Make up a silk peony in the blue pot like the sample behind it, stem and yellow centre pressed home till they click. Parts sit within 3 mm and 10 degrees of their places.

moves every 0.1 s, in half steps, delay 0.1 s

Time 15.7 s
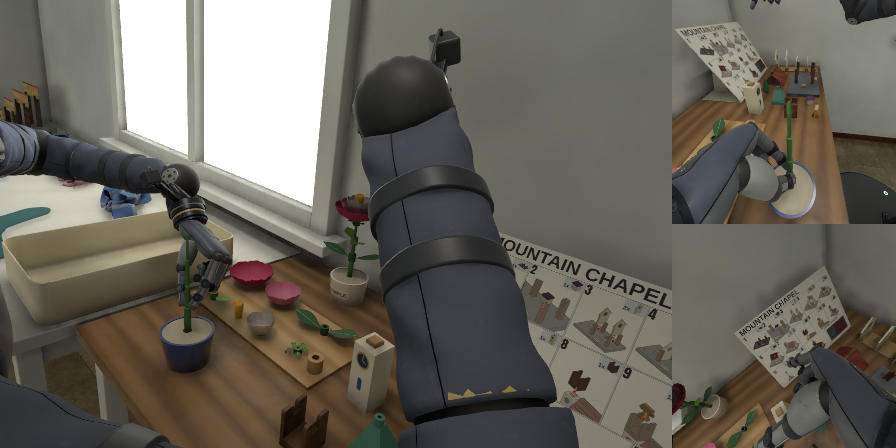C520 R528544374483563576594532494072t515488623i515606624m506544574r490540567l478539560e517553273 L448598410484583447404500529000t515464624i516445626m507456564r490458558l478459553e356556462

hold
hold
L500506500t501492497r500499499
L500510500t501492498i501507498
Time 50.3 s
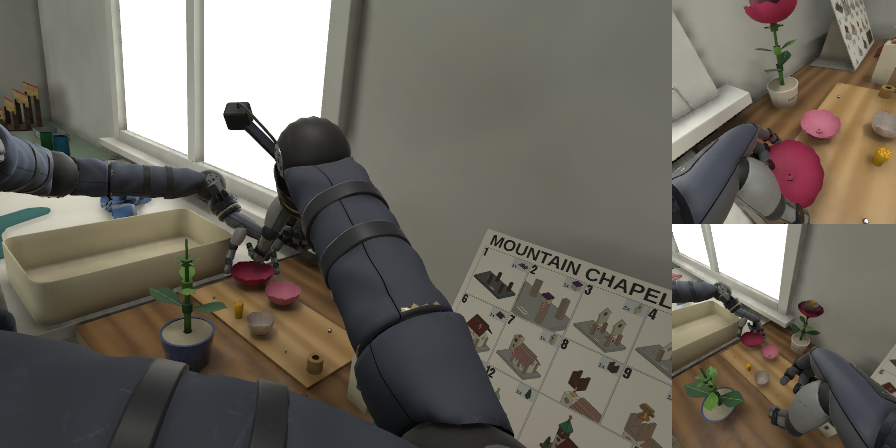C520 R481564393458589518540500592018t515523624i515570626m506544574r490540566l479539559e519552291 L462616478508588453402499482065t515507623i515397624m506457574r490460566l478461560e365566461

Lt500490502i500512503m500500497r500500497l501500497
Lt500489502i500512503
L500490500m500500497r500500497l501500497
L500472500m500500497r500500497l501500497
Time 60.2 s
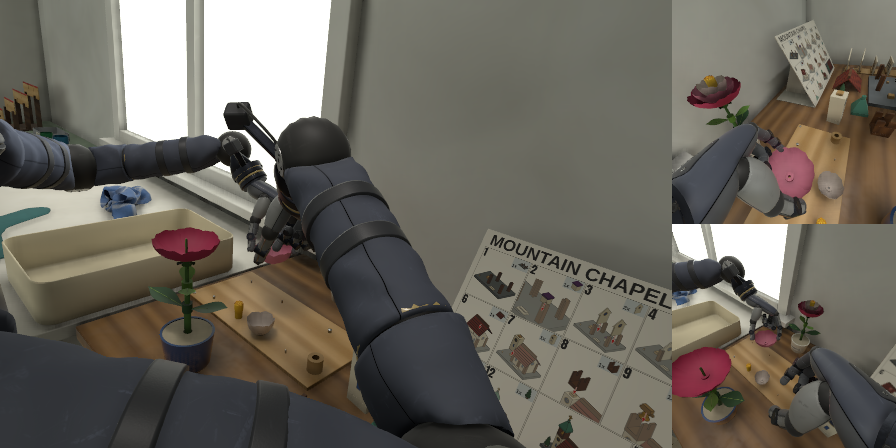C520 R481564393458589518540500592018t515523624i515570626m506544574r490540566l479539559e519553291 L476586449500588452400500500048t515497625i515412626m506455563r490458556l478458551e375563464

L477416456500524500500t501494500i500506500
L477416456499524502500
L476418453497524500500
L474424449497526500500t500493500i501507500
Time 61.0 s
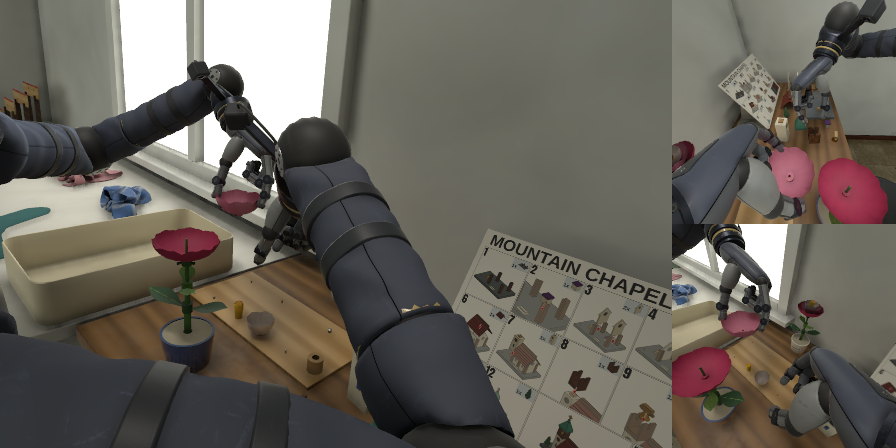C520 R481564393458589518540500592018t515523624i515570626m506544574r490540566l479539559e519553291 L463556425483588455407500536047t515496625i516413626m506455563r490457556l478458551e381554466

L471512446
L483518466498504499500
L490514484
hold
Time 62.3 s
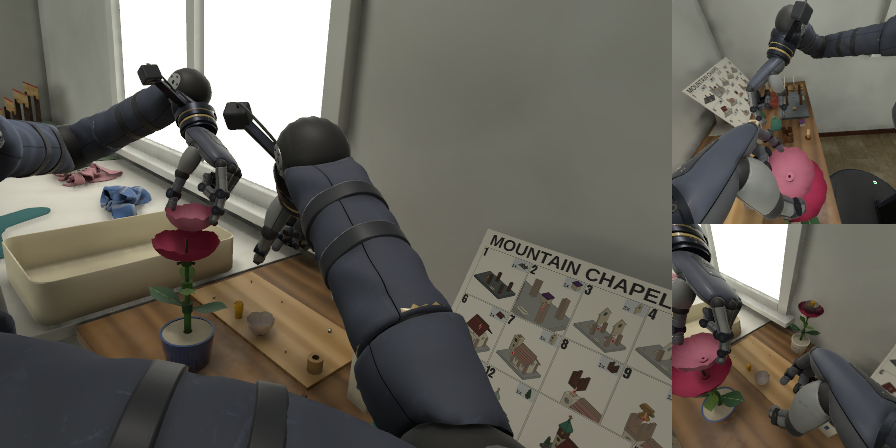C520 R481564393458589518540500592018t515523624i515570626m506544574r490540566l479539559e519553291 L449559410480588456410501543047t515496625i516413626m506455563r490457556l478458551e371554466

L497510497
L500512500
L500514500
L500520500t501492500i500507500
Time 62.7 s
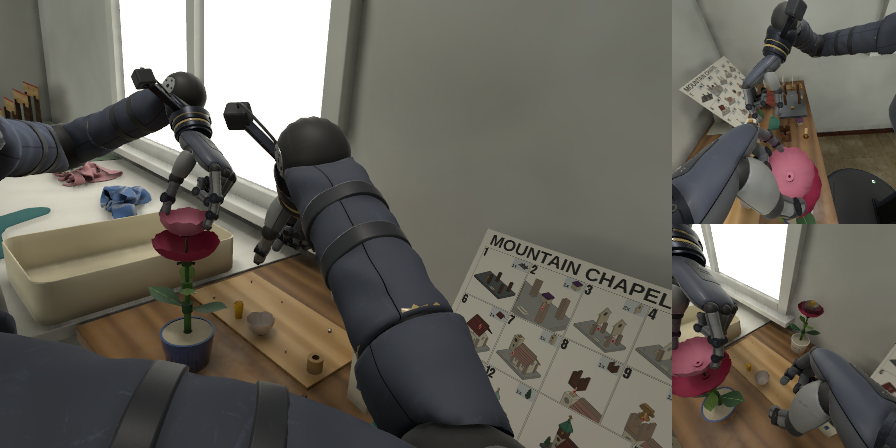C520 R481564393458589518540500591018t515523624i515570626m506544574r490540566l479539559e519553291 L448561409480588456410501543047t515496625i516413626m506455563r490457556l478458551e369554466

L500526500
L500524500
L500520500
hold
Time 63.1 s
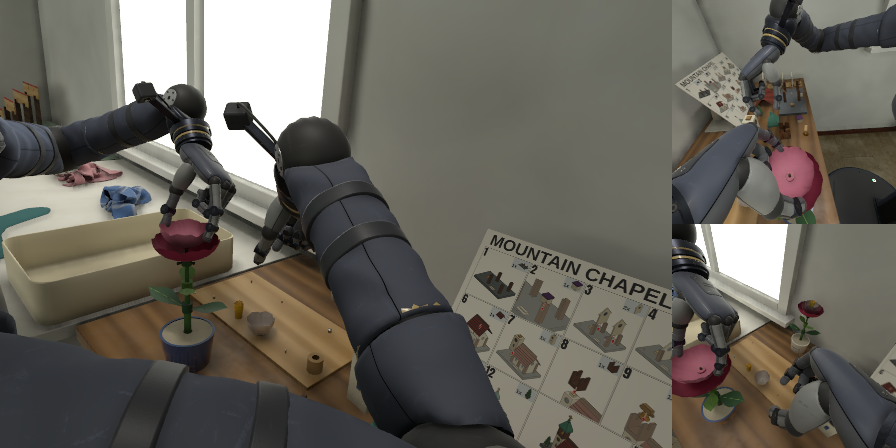C520 R481564393458589518540500591018t515523624i515570626m506544574r490540566l479539559e519553291 L448566409480588456410501543047t516496625i515412626m506455563r490457556l478458551e367555465

hold
L500500500
hold
Lt500495500i500506500
Lt500498500i500502500
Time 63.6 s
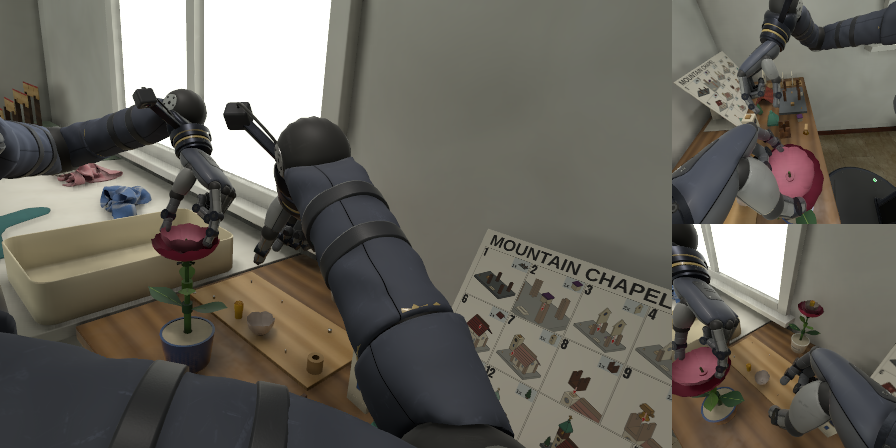C520 R481564393458589518540500591018t515523624i515570626m506544574r490540566l479539559e519553291 L448567409480588456410501543047t516496624i515413626m506455563r490457556l478458551e366555465

L500500500500498500500t500501500i500499500
Lt500502500i500498500
L500496500502500501500t500504500i500496500
L503482505502502501500t500505500i500495500
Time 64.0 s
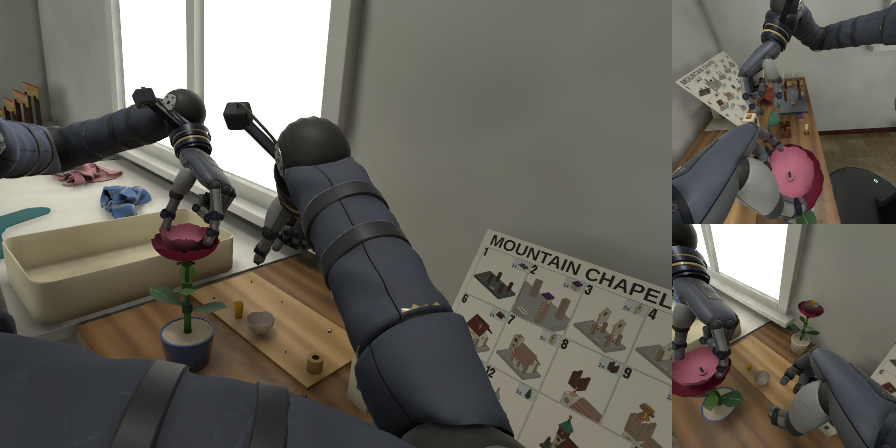C520 R481564393458589518540500592018t515523624i515570626m506544574r490540566l479539559e519553291 L448567409480588456409500542048t516496624i515412626m506455563r490457556l478458551e366555465

L509468515t500508500i500491500m500501505r500500503l500502504
L526460528498496499500t499505500i500493500m500501506r500501504l500501503
L543464545500492500500i500497500m500500506r500502507l501502505
L559484558500492500500m500500506r500501504l500500503
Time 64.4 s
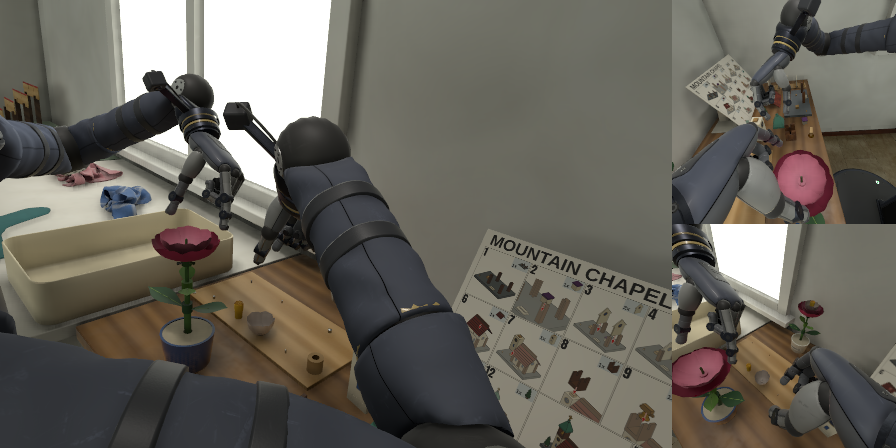C520 R481564393458589518540500591018t515523624i515570626m506544574r490540566l479539559e519553291 L452560414481588456409501541061t515505624i515401626m506456568r490458559l478460554e370555466

L566510558500490500500m500500505r500499503l500500503e540502501
L555548549502486501500r500500502l500500502e515512497
L540576537503484500500m500500502r500500502
L527592527501484498500l501500501
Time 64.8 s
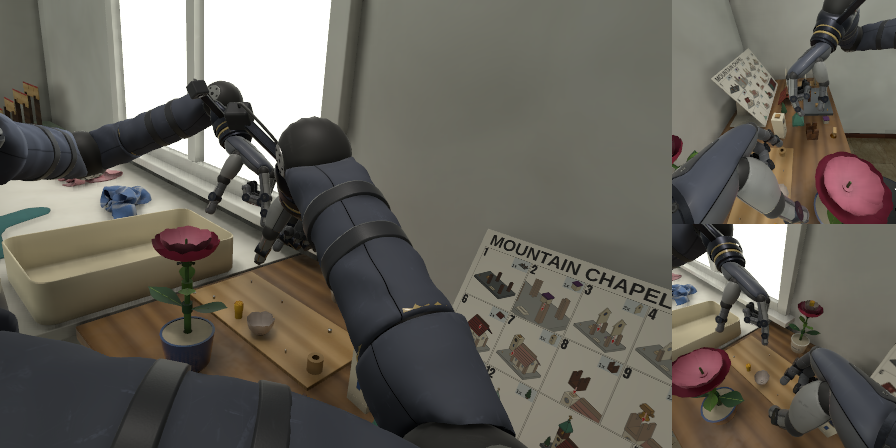C520 R482564393458589518540500591018t515523624i515570626m506544574r490540566l479539559e519552291 L465566426484587454406500533061t515505624i515402626m506456573r490459564l478460558e379556466

L525596523501484498500r500501501l501500501
L525596523503486500500r500501501
L525594523503488500500r500501501l500501501
L524592522501488498500
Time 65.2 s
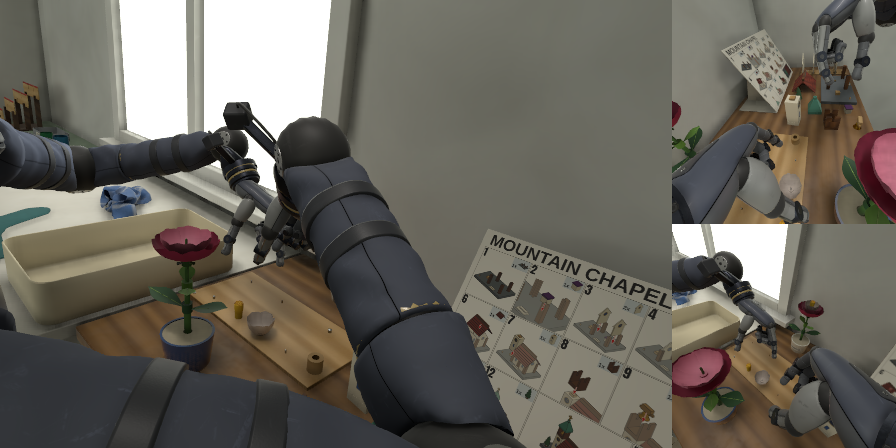C520 R481564393458589518540500591018t515523624i515570626m506544574r490540566l479539559e519552291 L471587431489588454403500522061t515505624i515402626m506456574r490460565l479461559e376563464

L521586519501488498500
L516566515501490498500
L511544512501492498500
L506520505
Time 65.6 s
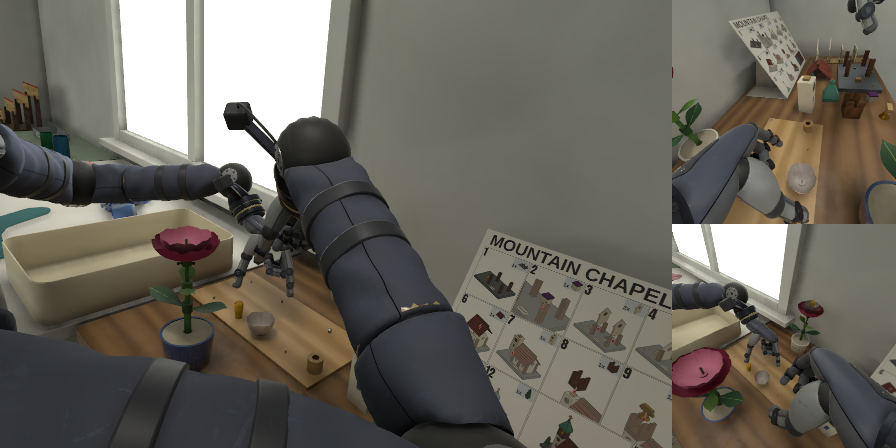C520 R481564393458589518540500591018t515523624i515570626m506544574r490540566l479539559e519552291 L475602435493588453401500515061t515505624i515402626m506456574r490460566l479461560e376570461

hold
L500500500
hold
L498502499t500496500i500504500
L499516494t500492500i500508500
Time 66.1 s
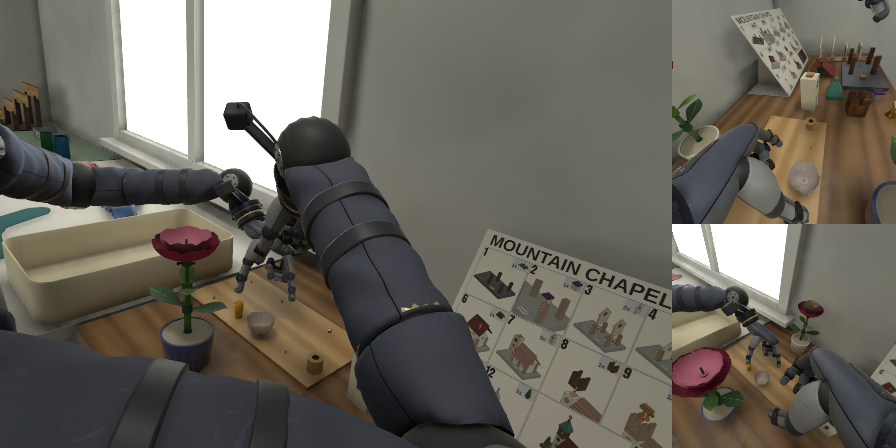C520 R481564393458589518540500591018t515523624i515570626m506544574r490540566l479539559e519552291 L476605436494588453401500513060t515505624i515402626m506456574r490460566l479461560e376571461

L499534489t500488501i500511501m500500499r500500499l500499499e498506499
L498544486t500498500i500501500m499500500r500499500l501500500
L498544483502500501500t500495500i500504500m499500500
L498530478t501478498i501522498m500500498r500500498l500500498
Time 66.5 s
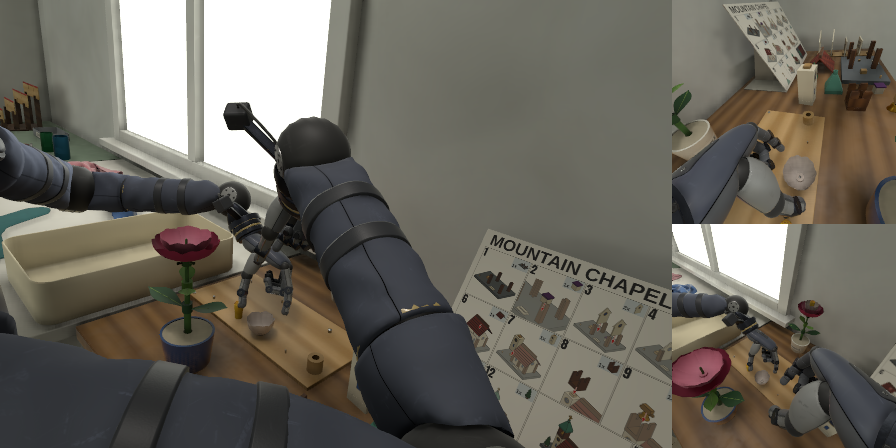C520 R481564393458589518540500591018t515523624i515570626m506544574r490540566l479539559e519553291 L475613433494588454401500513047t515496625i515410626m506456574r490460566l479461559e375572460

L496514479500500500500t500499500i500500499m501500500r500501500l500499500
L497504488i500493499r500500501l500500501
Lt500512500i500488500
L500500500t500505499i500496500
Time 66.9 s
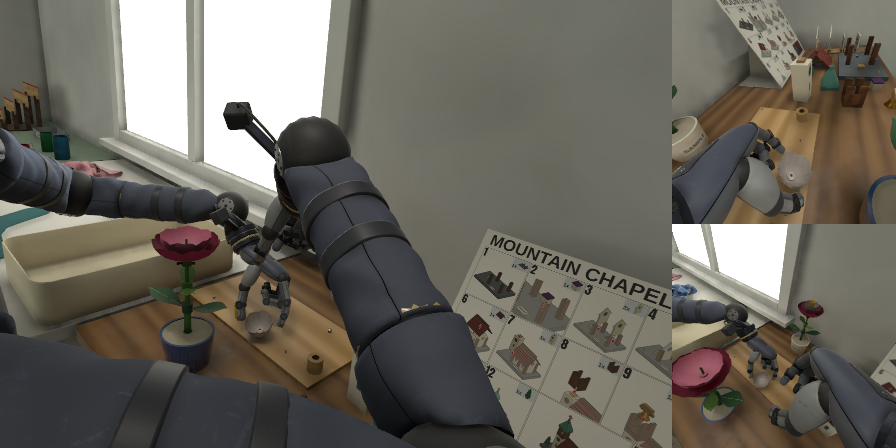C520 R481564393458589518540500592018t515523624i515570626m506544574r490540566l479539559e519553292 L475616430493588454401500514042t515492625i515413625m507456574r490460566l479461559e375574459

Li500499500
hold
hold
hold
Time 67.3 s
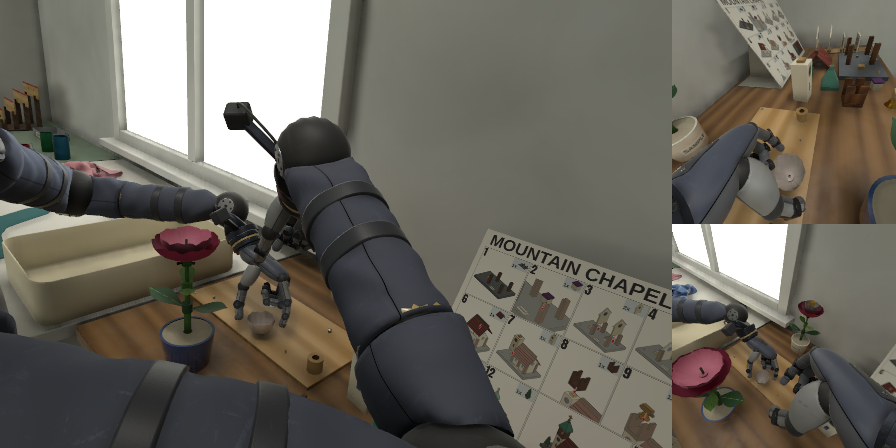C520 R481564393458589518540500592018t515523624i515570626m506544574r490540566l479539559e519553292 L475616430493588454401500514046t515495624i515411625m507456574r490460566l479461560e375574459

hold
hold
Lt500494500i500505500
hold
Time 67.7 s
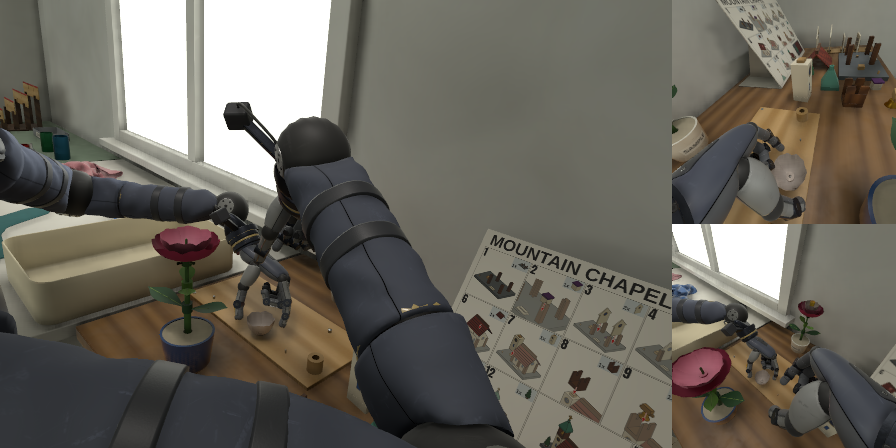C520 R481564393458589518540500592018t515523624i515570626m506544574r490540566l479539559e519553291 L475616430493588454401500514046t515495624i515411625m507456574r490460566l479461560e375574459

Lt500494500i500505500
Lt500495500i500505500
Li500505500
Lt500496500i500505500
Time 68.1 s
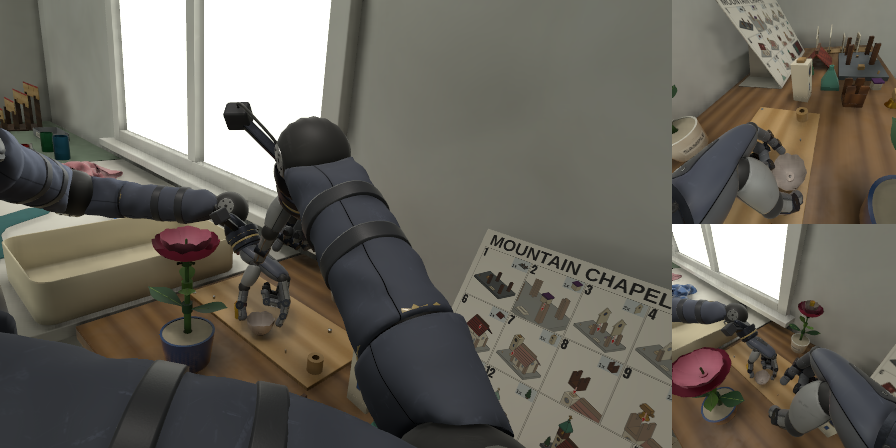C520 R481564393458589518540500592018t515523624i515570626m506544574r490540566l479539559e519553291 L475616430493588454401500514035t515487624i515419625m507456574r490460566l479461560e375574459

Li500505500
Lt500498500i500503500
Lt500493500i500507500m500500498r500500497l500500498
Lt501492499i501508499m500500497l501500497
L500494500t501490499i501509499m500500497r500500497
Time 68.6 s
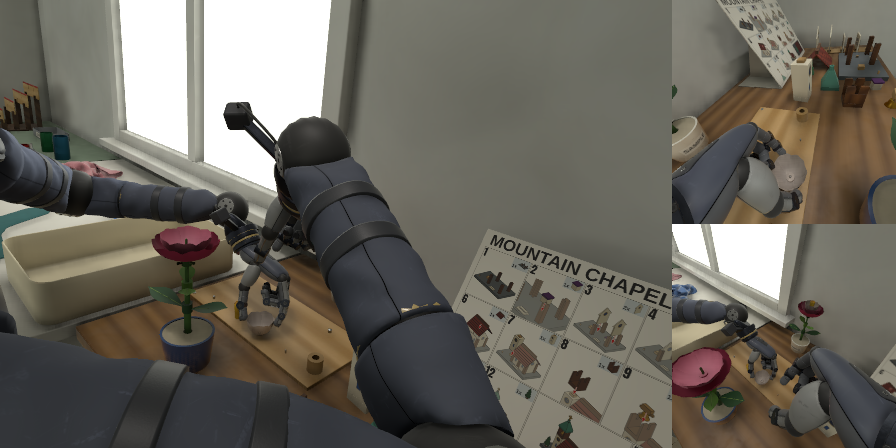C520 R481564393458589518540500592018t515523624i515570626m506544574r490540566l479539559e519553291 L475616430494588454401500514033t515486624i515421626m507456573r490460565l479461559e375574459

L500480500i501509499m500500497r500500497l501499497
L500464500t500490499m500500497r500500497
L498452499m500500497r500500497l500500498
L497440497500502500500m500500497r500500497l500500498
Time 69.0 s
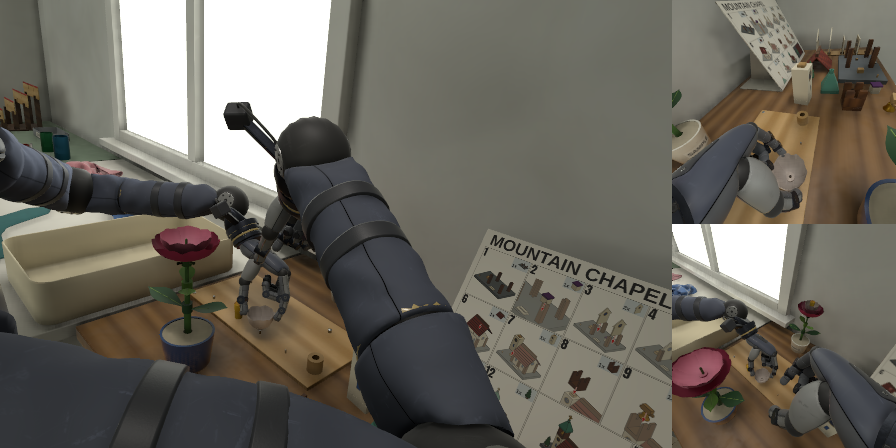C520 R481564393458589518540500592018t515523624i515570626m506544574r490540566l479539559e519553291 L475613430494588454401500513032t515486624i515422625m507456570r490460562l479460556e375573460

L492424494500506500500
L490410490500510500500m500500497r500499497l500499498
L489406488499510502500
L488404490499510502500
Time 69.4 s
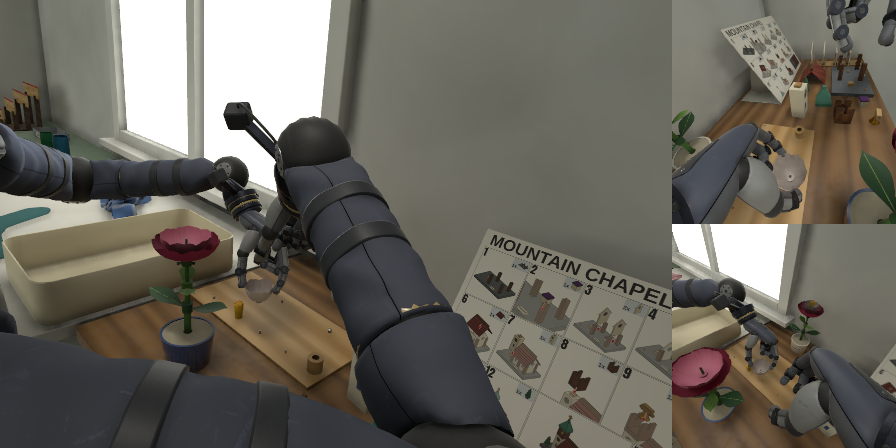C520 R481564393458589518540500592018t515523624i515570626m506544574r490540566l479539559e519553291 L474598429492589454401500516031t515486624i515422625m507456566r491460559l479460553e376567462

L486404489500512500500m500499498r499499499l500499499
L487404487500512500500
L487404487499512502500e528466510
L484406485499512502500r500498499e525462510
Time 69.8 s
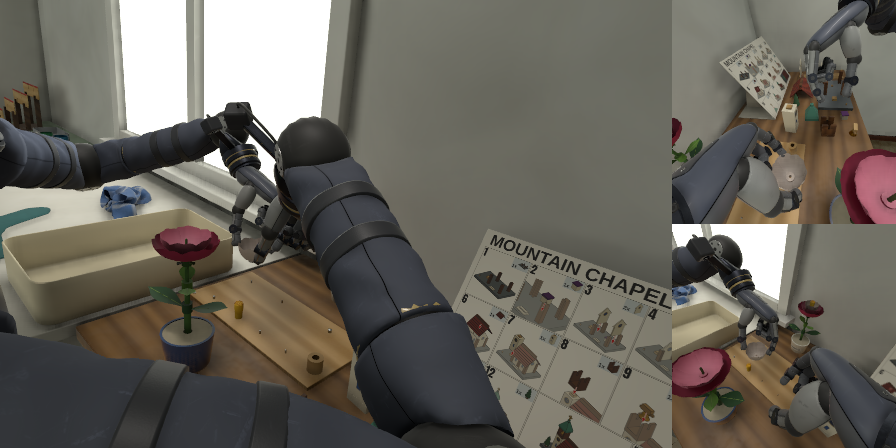C520 R481564393458589518540500592018t515523624i515570626m506544574r490540566l479539559e519553291 L470574426488589455403500525032t515486624i515422625m507455563r490458556l478459552e380561465

L473416476500512500500
L459434467500512500500
L444466458499512502500
L441496452499510502500
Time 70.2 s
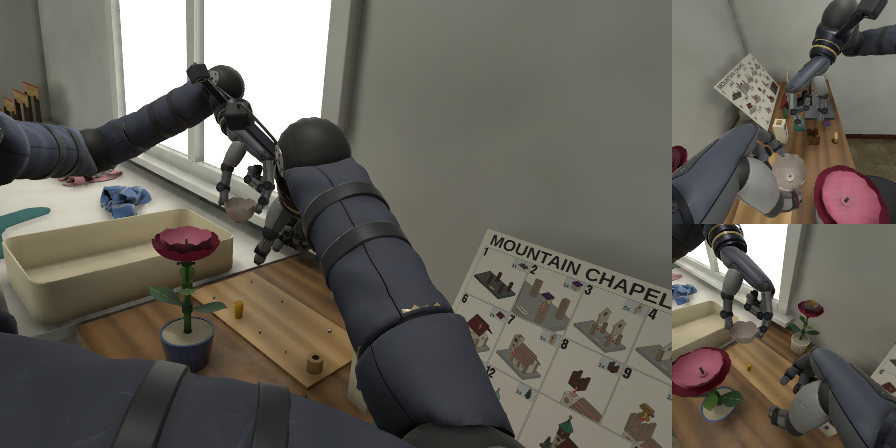C520 R482564393458589518540500592018t515523624i515570626m506544574r490540566l479539559e519553291 L466557422484589456406500533032t515486624i515422625m507455563r490457556l478458551e383554466

L455514464498506499500
L473518479498502499500
L489512491
hold
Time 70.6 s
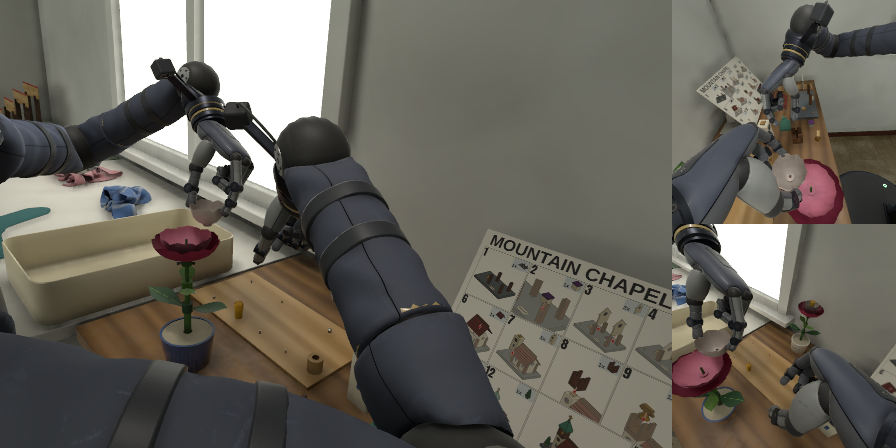C520 R481564393458589518540500592018t515523624i515570626m506544574r490540566l479539559e519553291 L455557414482589457408500538032t515486624i515422625m507455563r490457556l478458551e375554466

hold
hold
L485502490
L471506482
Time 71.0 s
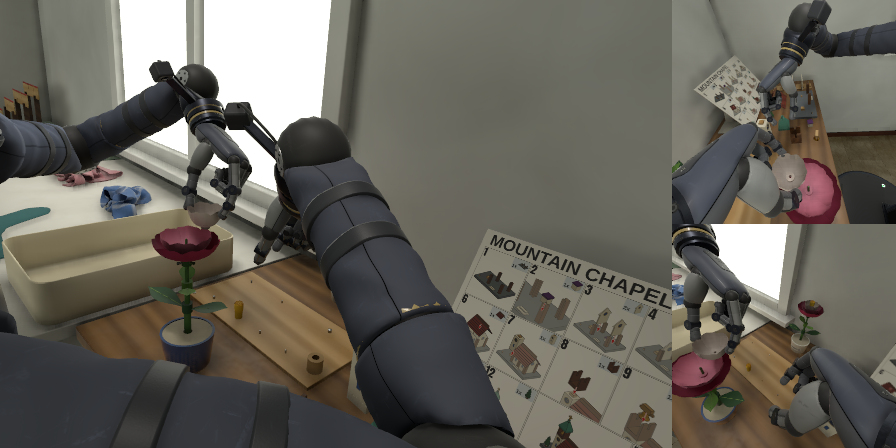C520 R481564393458589518540500591018t515523624i515570626m506544574r490540566l479539559e519553291 L454558413482588457408500538032t515486624i515422625m507455563r490457556l478458551e375554466

L471508482
L478508485
L488508493
L497510497
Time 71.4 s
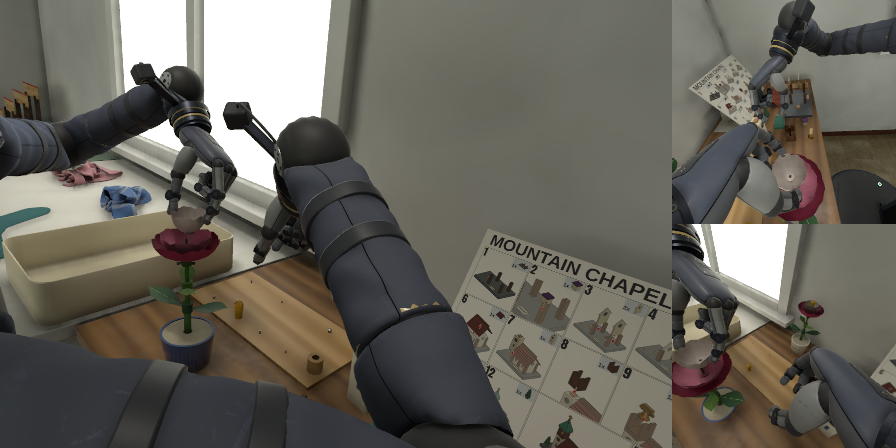C520 R481564393458589518540500592018t515523624i515570626m506544574r490540566l479539559e519553291 L448559409482588457408500538032t515486624i515422625m507455563r490457556l478458551e369553466

L500510500
L500512500
L500514500
L500516500
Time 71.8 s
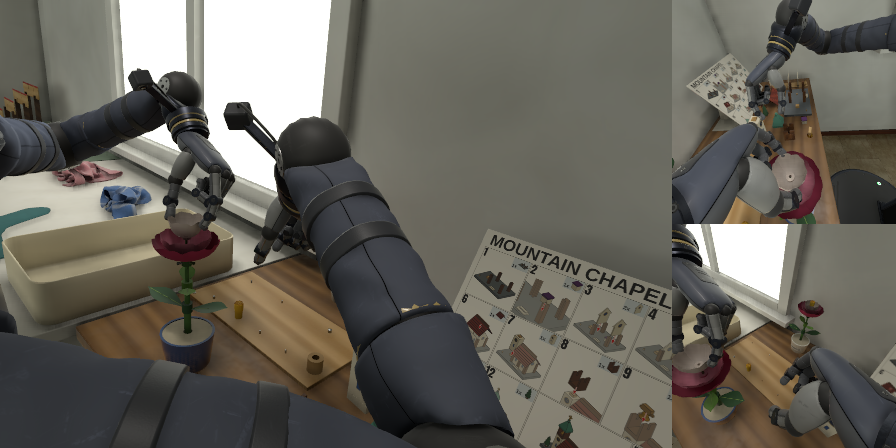C520 R481564393458589518540500591018t515523624i515570626m506544574r490540566l479539559e519553291 L448561409482588457408500539032t515486624i515422625m507455563r490457556l478458551e367553466

L500518500
L500516500
L500508500
hold
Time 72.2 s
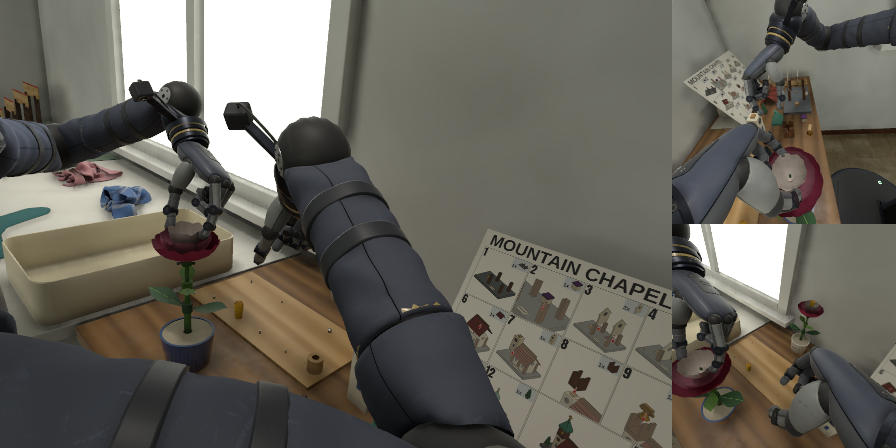C520 R481564393458589518540500592018t515523624i515570626m506544574r490540566l479539559e519553291 L448565409482588457408500539032t515485624i515422625m507455563r490457556l478458551e366554465

hold
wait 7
Lt500494500i500506500
L498502499500498500500t500499500i500501500
Lt500501500i500499500
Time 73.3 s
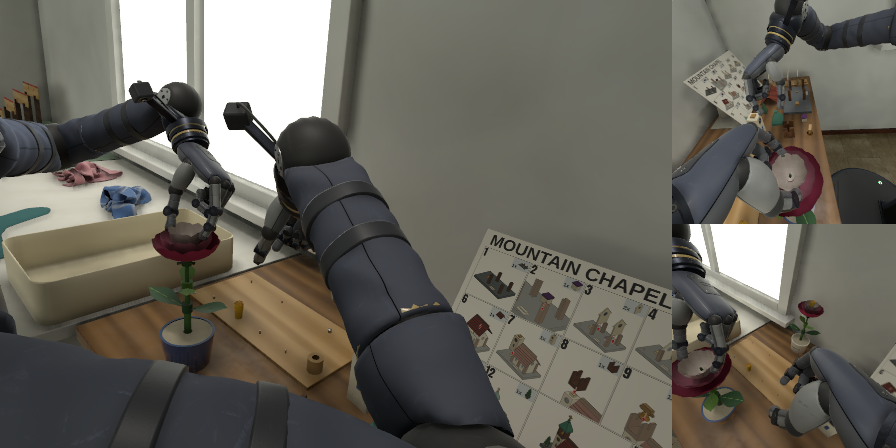C520 R481564393458589518540500592018t515523624i515570626m506544574r490540566l479539559e519553291 L448565409482588457408500538032t515485624i515422626m507455563r490457556l478458551e366554465

L500498500500502500500t500503500i500497500
L503484505t500504500i500496500
L507470513t499506500i500494500m500500501r500501501l500500501
L515468532t500506500i500494500m500501505r500502504
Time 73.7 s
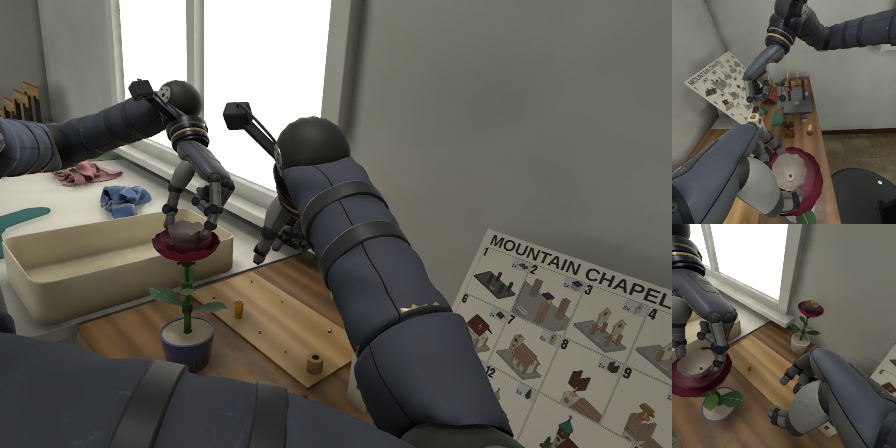C520 R481564393458589518540500591018t515523624i515570626m506544574r490540566l479539559e519553291 L448564410482588457408500539035t515488624i515419626m507455563r490457556l478458551e366554465

L522478549t500504500i500496500m500500506r500501503l501502505
L525518556m500500506r500502506l500501504
L523560554m500500506r500500504l500501502
L523578552r500500504l500500502
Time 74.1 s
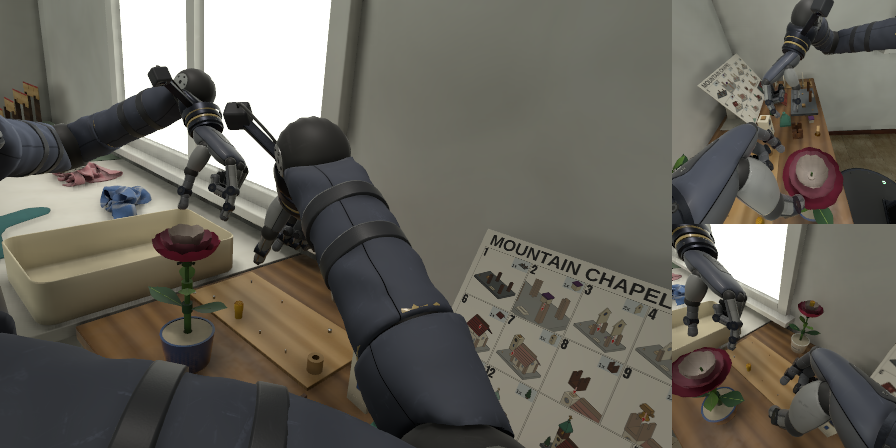C520 R481564393458589518540500591018t515523624i515570626m506544574r490540566l479539559e519553291 L452560418482588457408500539043t515493624i515414626m507456568r490458559l479460555e370554466

L523580552503500500500m500501503r500500502
L524582550r500500502
L522582549r500500502l500500502e502520494
L522580549501500498500
